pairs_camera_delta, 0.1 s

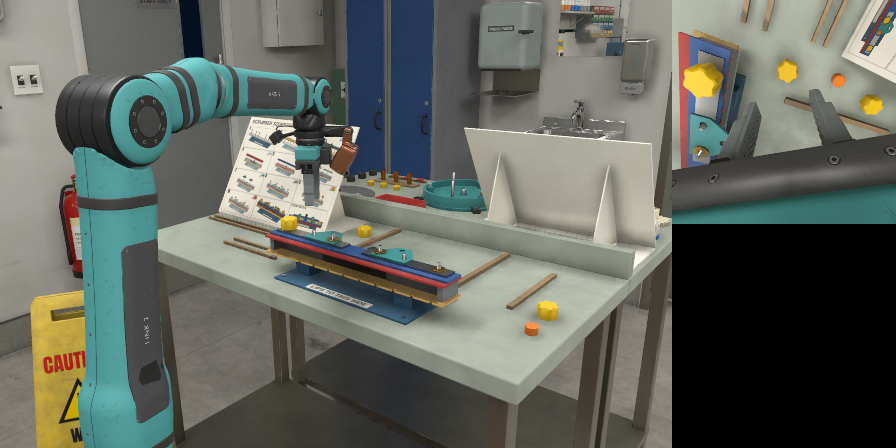R -54 -62 1341, 2 96 29, 17 -29 94, 52. Base. Camera 477, -3 -95 -30

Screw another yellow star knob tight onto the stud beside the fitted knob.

position x=+5 y=+65 z=+25 rotation rx=-0.2 ry=-5.7 rz=-1.7 | base forward=+0 left=+0 turn_left=+0.0
